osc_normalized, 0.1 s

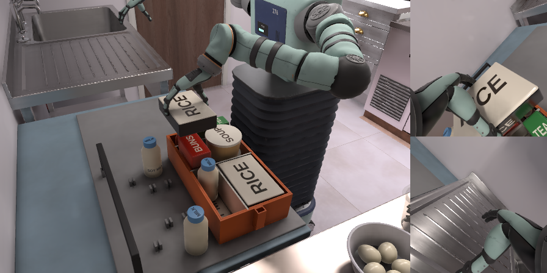R 461 -459 249, 0 1 -100, 100 -9 0, 81, tips 13 -22 96, 18 101 97, 3 101 98. L 518 247 218, 6 0 -100, -100 0 -6, 81, tips 12 17 100, 18 -95 100, 3 -95 102. Base. Camera 780 924 649, -34 -73 -59, -91 42 0

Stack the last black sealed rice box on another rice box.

[0.000, 0.000, 0.000, 0.000, 0.000, 0.000, -1.00, 0.000, 0.000, 0.000, 0.000, 0.000, 0.000, 0.000, 0.000, 0.000, -0.054, 0.117, 0.017, 0.000, 0.000, 0.000, -1.00, 0.000, 0.000, 0.000, 0.000, 0.000, 0.000, 0.000, 0.000, 0.000, 0.000, 0.000, 0.000]
